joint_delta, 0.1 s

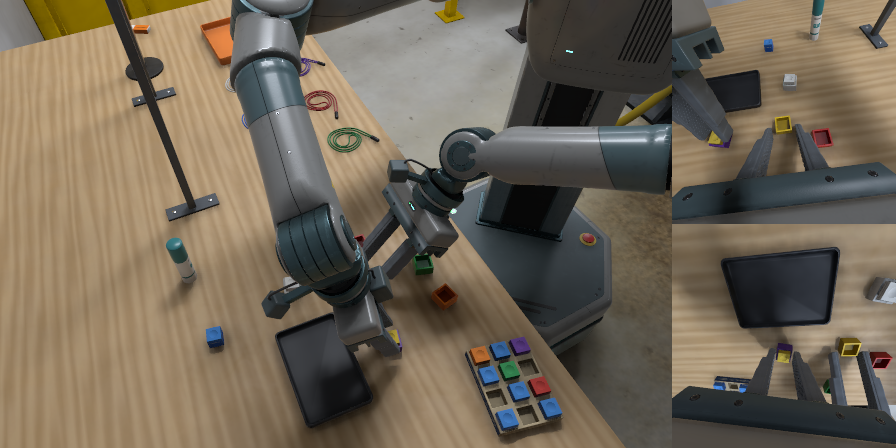R joints 100 39 -114 77 -58 73 -89, 671 -257 35, -15 30 -94, -89 -45 0, 32. L joints 95 -11 -109 89 -121 50 66, 568 -315 19, 37 -46 -80, -78 -62 0, 41. Torso joints 602. Camera 1004 -203 718, -58 -21 -78, -30 95 -3

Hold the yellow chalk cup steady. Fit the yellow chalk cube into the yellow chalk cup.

R499500501498500500499500 L498499499498497499501500
